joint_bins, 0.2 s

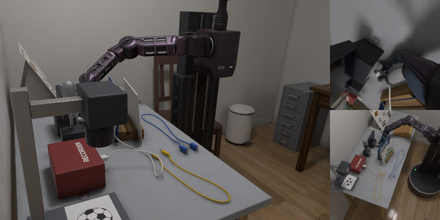R joints 91 127 -129 63 -6 40 -103, 112 -707 39, 96 -27 -5, -7 -6 -100, 8, tips 14 28 106, 18 50 106, 3 48 106, -10 46 102, -23 43 92. Torso joints 594. Base. Camera 1104 -910 445, -81 47 -35, 49 87 4

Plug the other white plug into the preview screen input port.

129 126 128 124 128 130 128 0 128 128 128 128 128 128 128 128 128 128 128 128 128 128 128 128 128 128 128
